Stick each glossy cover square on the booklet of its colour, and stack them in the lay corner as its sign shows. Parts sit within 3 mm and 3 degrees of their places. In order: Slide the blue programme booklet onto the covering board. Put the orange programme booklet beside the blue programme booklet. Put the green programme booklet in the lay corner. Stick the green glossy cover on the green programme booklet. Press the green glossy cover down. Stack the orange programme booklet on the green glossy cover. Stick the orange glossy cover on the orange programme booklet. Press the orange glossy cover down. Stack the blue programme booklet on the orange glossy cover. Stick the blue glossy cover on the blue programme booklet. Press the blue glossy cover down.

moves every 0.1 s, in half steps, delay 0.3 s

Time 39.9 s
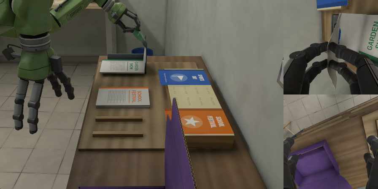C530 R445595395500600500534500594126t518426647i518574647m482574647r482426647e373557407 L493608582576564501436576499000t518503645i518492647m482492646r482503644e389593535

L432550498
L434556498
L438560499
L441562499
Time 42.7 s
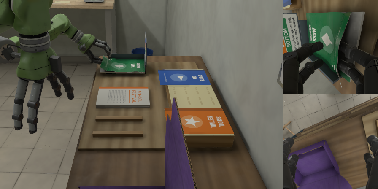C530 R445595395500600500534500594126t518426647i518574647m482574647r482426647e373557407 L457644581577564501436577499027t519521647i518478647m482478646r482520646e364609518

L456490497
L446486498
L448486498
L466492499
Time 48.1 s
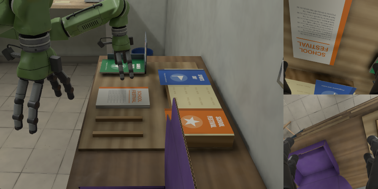C530 R445595395500600500534500594126t518426647i518574647m482574647r482426647e373557407 L482633524507600494483507598126t519589637i518411638m482411637r482589637e403588515

L498540475
L498530484
L498520490
hold
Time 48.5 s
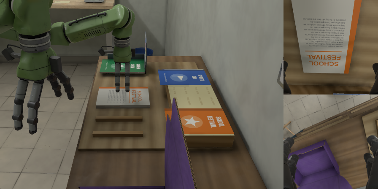C530 R445595395500600500534500594126t518426647i518574647m482574647r482426647e373557407 L482640515500600500497500600126t519589637i518411638m482411637r482589637e405589511

hold
hold
L498498500
L498500500
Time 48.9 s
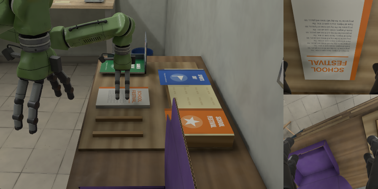C530 R445595395500600500534500594126t518426647i518574647m482574647r482426647e373557407 L482645512499600501497499600126t519589637i518411638m482411637r482589637e405591510

L498510500
L498522500
L498536500
L498544500498500498500
Re504498499 L498538500e500522500
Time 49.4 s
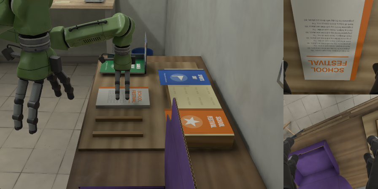C530 R445595395500600500534500594126t518426647i518574647m482574647r482426647e373557407 L482646512500600500497500600126t519589637i518411638m482411637r482589637e405591510

L498524500
hold
hold
L496498499
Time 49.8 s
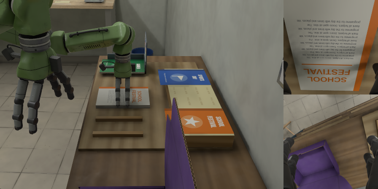C530 R445595395500600500534500594126t518426647i518574647m482574647r482426647e373557407 L482654512500600500497500600126t519589637i518411638m482411637r482589637e405595510

Lt500495504i500508505m500506504r500496503
Lt500489508i500514509m500512508r500490507
Lt500489508i500514509m500512508r500490508
Lt500489506i500507504m500511506r500489507
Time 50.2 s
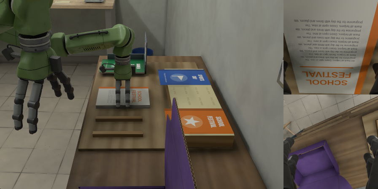C530 R445595395500600500534500594126t518426647i518574647m482574647r482426647e373557407 L482656513500600500497500600126t519589637i518411638m482411637r482589637e404596510

Lt500500499i500506502m500503501r500499500
Lt500496500i500511504m500507502r500495501
Lt500493502i500517506m500513505r500490503
Lt500491503i500518506m500514505r500487504
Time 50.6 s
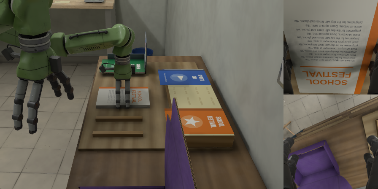C530 R445595395500600500534500594126t518426647i518574647m482574647r482426647e373557407 L482655512501600499497501600126t519581643i518419644m482419643r482582643e404596510

Lt500491504r500488505
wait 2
L498494502i500516506
L497488504
L496478512
L493468521
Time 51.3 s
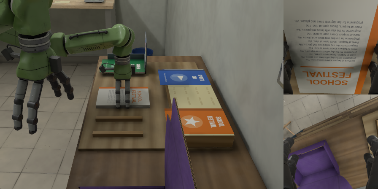C530 R445595395500600500534500594126t518426647i518574647m482574647r482426647e373557407 L482655512500600499497501600126t519581642i518420643m482421643r482581642e404596510

L487464543
L482464562
L480474580
L478486592
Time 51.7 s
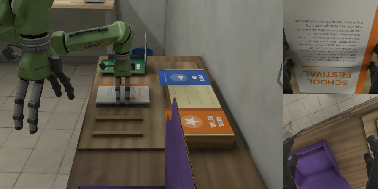C530 R445595395500600500534500594126t518426647i518574647m482574647r482426647e373557407 L482652515500600499497501600126t519581642i518421644m482421643r482581642e404595511

L479492598
L481496600502502500500
L485498599t500490504m500511504
L489500595
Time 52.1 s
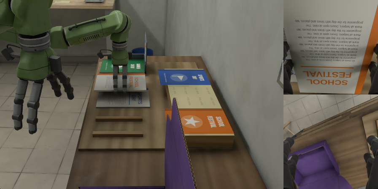C530 R445595395500600500534500594126t518426647i518574647m482574647r482426647e373557407 L478647531501600499497501600126t519581642i518421644m482421643r482581642e402594517

L496498594
L498500591
L499498583
L499498573
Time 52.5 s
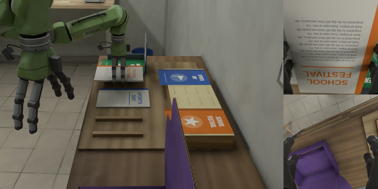C530 R445595395500600500534500594126t518426647i518574647m482574647r482426647e373557407 L475647551500600499498501600126t519581642i518421644m482421643r482581642e403593525

L498498550
L497496532
L498496514
hold
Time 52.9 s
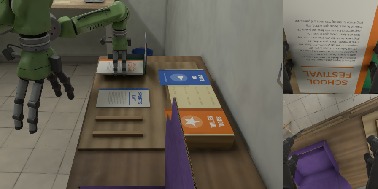C530 R445595395500600500534500594126t518426647i518574647m482574647r482426647e373557407 L476648569500600499498501600126t519581642i518421644m482421643r482581642e407589534

hold
hold
hold
hold
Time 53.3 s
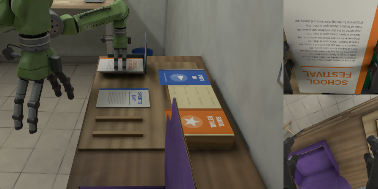C530 R445595395500600500534500594126t518426647i518574647m482574647r482426647e373557407 L476648574500600500498500600126t519581642i518421644m482421643r482581642e408588537

L496496497
Lt500489504i500514505m500510504r500487505
hold
L498496498
L498496498
hold
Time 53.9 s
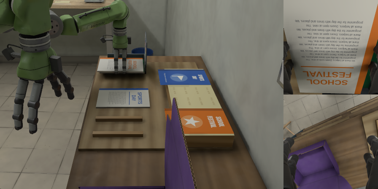C530 R445595395500600500534500594126t518426647i518574647m482574647r482426647e373557407 L476648573500600500498500600126t519581643i518421644m482421643r482581642e408588536

L498498498
L500504500
L502508500500500502500
L504512501
L504510501
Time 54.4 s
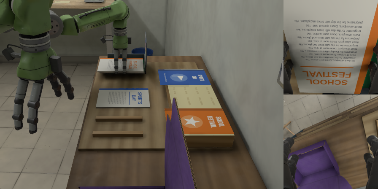C530 R445595395500600500534500594126t518426647i518574647m482574647r482426647e373557407 L476648573500600500498500600126t519580643i518420643m482420643r482581642e408588536

L502506498
L500502498t500495502i500508503m500505502r500494502
Lt499500500i500500501m500500501r500500501
Lt500501499i500499499m500499499r500501499
